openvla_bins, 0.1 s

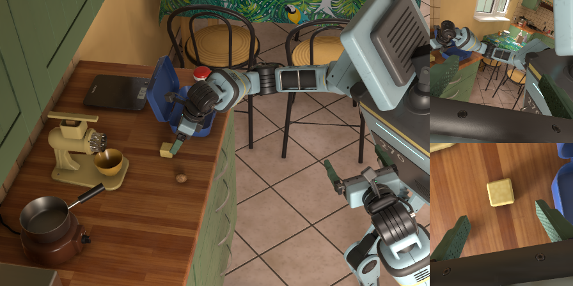R -116 -12 2036, -39 59 70, 20 -69 69, 90. L 313 35 1481, -23 -62 75, 96 -28 7, 110. Camera 1484, -4 -71 -70

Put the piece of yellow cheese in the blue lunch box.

128 128 128 128 128 128 209 128 128 128 128 128 128 255
